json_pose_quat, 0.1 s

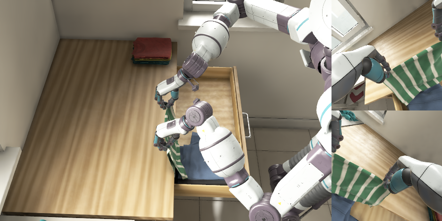R 655 -208 265, -1 0 -100, 100 -1 -1, 0, tips 22 55 151, 29 71 155, 5 66 152. L 657 19 263, 1 0 -100, -100 0 -1, 0, tips 23 -55 150, 32 -70 154, 6 -67 152. Base. Camera 682 1061 1618, -1 -67 -74, -100 1 1
{"right": {"position": [0.655, -0.208, 0.265], "rotation": [0.002, -0.710, -0.704, 0.003], "gripper": 0.000, "thumb": [0.022, 0.055, 0.151], "index": [0.029, 0.071, 0.155], "middle": [0.005, 0.066, 0.152]}, "left": {"position": [0.657, 0.019, 0.263], "rotation": [0.003, -0.708, 0.707, -0.002], "gripper": 0.000, "thumb": [0.023, -0.055, 0.150], "index": [0.032, -0.070, 0.154], "middle": [0.006, -0.067, 0.152]}, "base": [0.000, 0.000, 0.000]}

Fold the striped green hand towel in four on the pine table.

{"right": {"position": [0.678, -0.208, 0.248], "rotation": [0.001, -0.711, -0.703, 0.000], "thumb": [0.026, 0.078, 0.140], "index": [0.029, 0.050, 0.145], "middle": [0.007, 0.062, 0.150]}, "left": {"position": [0.680, 0.019, 0.246], "rotation": [0.003, -0.706, 0.708, -0.006], "thumb": [0.025, -0.078, 0.139], "index": [0.029, -0.050, 0.145], "middle": [0.006, -0.062, 0.150]}}
